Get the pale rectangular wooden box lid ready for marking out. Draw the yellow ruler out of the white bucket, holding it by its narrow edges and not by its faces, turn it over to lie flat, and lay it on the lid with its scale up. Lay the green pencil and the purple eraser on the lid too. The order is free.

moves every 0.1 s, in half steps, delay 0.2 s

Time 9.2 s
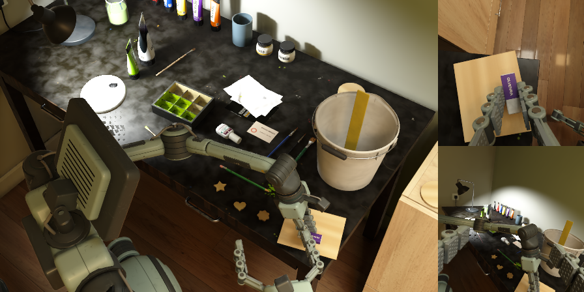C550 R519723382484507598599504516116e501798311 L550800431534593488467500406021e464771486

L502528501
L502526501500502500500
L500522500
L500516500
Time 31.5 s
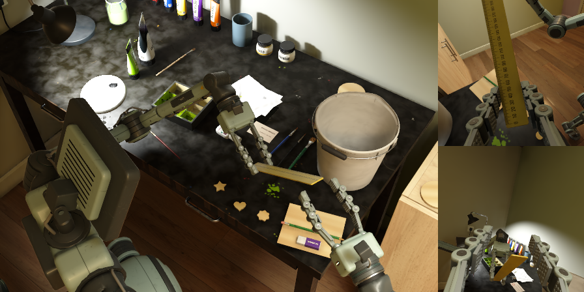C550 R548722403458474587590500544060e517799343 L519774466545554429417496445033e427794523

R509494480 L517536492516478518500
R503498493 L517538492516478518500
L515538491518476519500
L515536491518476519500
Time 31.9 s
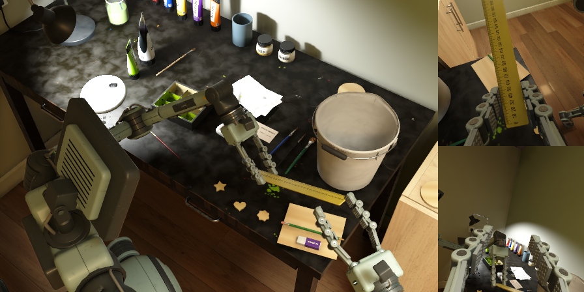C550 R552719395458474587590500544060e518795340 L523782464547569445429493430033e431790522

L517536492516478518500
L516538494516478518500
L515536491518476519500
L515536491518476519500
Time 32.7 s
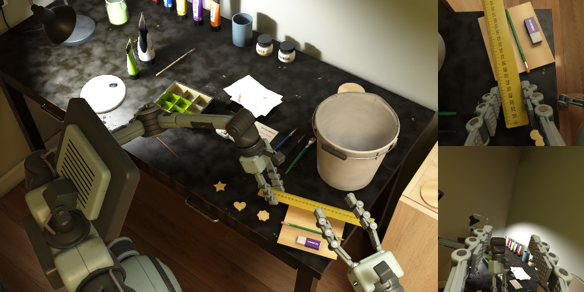C550 R552719395458474587590500544060e518795340 L530799461536591482460497408033e446781513

L503508499
hold
L500500500500500500500
hold
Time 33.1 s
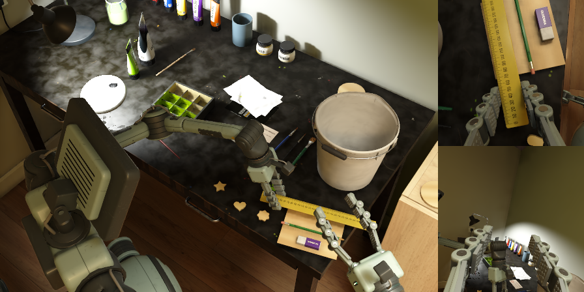C550 R552719395458474587590500544060e518795340 L532802460532594489466500406033e448780510

hold
L500508500
L500516500
L500524500
L500528500
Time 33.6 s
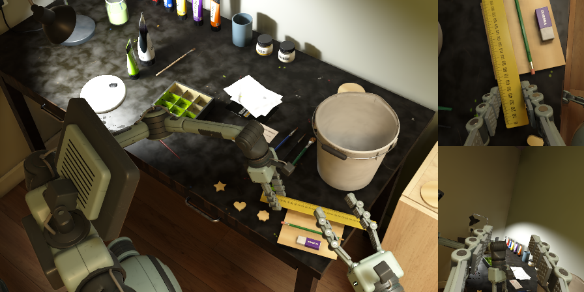C550 R552719395458474587590500544060e518795340 L532803460532594489466500406033e447781511

L500526500
L500518500
L500510500
L500508500
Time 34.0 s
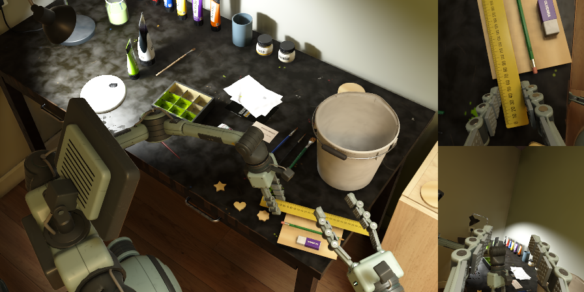C550 R552719395458474587590500544060e518795340 L532809460532594489466500406033e446784511

L500508500
L500506500500500500513
hold
hold
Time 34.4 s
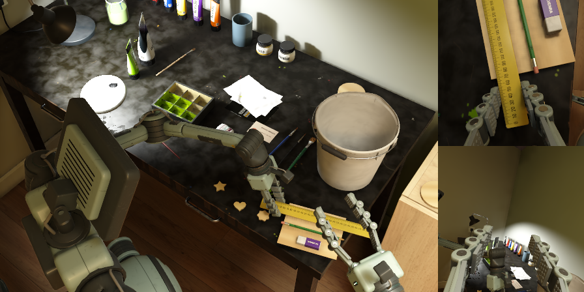C550 R552719395458474587590500544060e518795340 L532811460532594489466500406033e446784511

hold
hold
hold
hold
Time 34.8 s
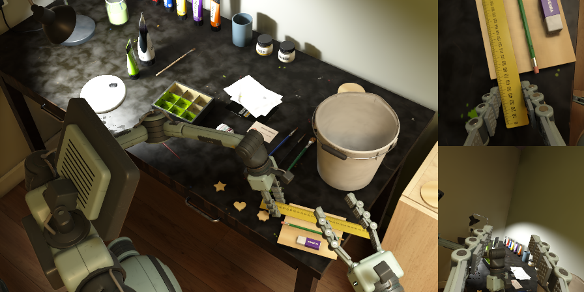C550 R552719395458474587590500544060e518795340 L532811460532594489466500406041e446784511

hold
L500488500
L498470499
L493444501
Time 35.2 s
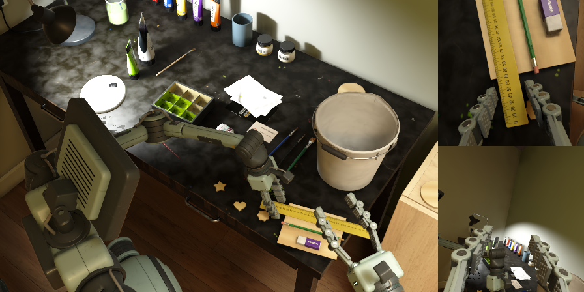C550 R552719395458474587590500544060e518795340 L532811460532594489466500406046e446784511

L483422503500500500534e505468504
L457418507e495464515
L433424511e473448540
L418434515e454432556
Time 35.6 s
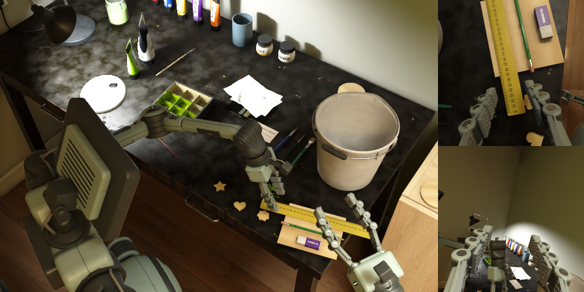C550 R552719395458474587590500544060e518796340 L528797460532594488466500406046e446777513

L412442514e445434556
L415448513e447444548
Re501502507 L423454513e449446538
R500500500 L445468510e459454527
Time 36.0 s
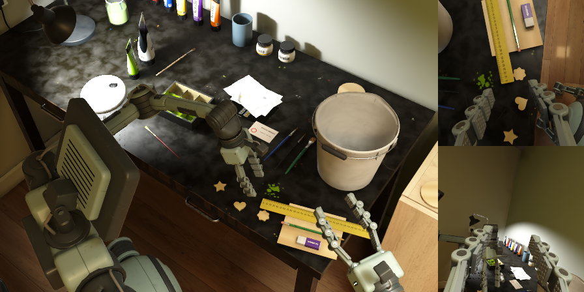C550 R552719395458474587590500544060e518795340 L510783463533594489467501406069e435763524

L466482506e473470516
L483490503e488490508
Le497500503
hold
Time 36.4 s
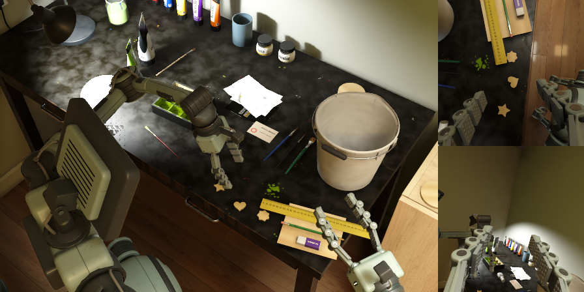C550 R552719395458474587590500544060e518796341 L500776465533594489467500406080e429757528

hold
hold
hold
hold
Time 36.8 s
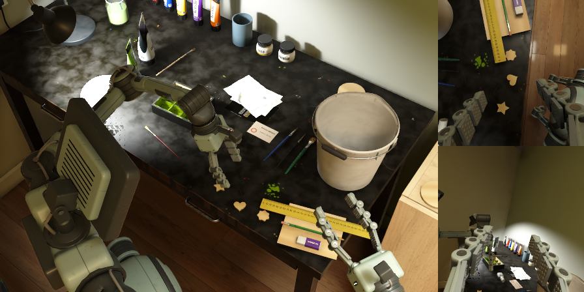C550 R552719395458474587590500544060e518796341 L499776465532594488466500406080e429757528

hold
hold
hold
hold
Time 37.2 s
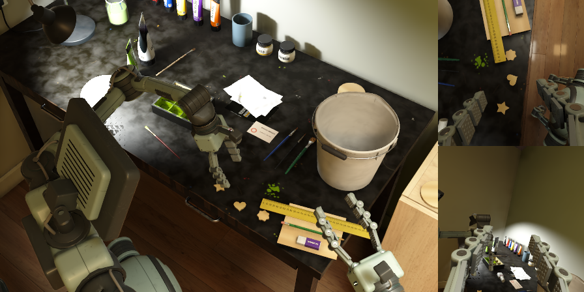C550 R552719395458474587590500544060e518796341 L499776465532594488466500406080e429757528

hold
hold
hold
hold
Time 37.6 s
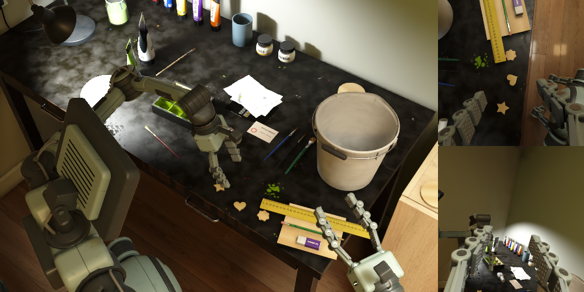C550 R552719395458474587590500544060e518796341 L499776465532594488466500406080e429757528

done
